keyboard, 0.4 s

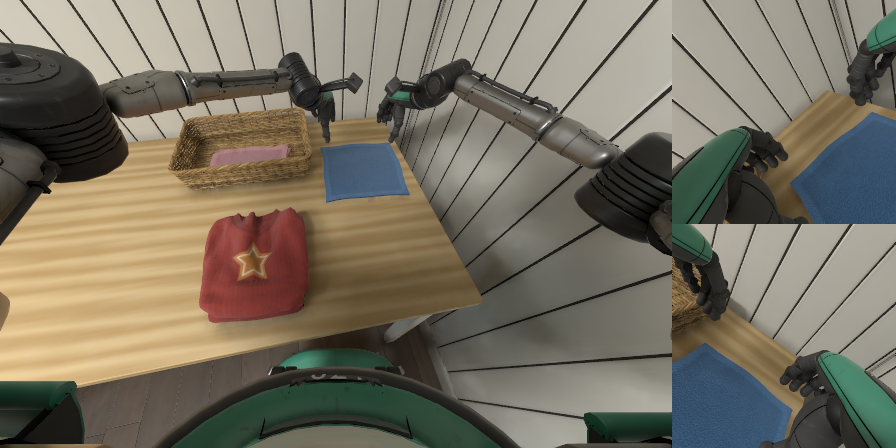R 144 367 590, -15 98 11, -26 -15 96, 66, tips 15 6 125, 21 87 125, 4 87 125, -13 88 122, -27 90 109. L -19 360 581, 13 98 13, -9 15 -99, 66, tips 15 -7 124, 21 -87 125, 4 -87 125, -13 -88 122, -27 -89 109. Base. Head 0 49. Camera 498, 0 82 57, 100 0 0

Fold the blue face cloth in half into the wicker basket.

R> d15 f20 s1 k2 L> d16 f19 s3 k2
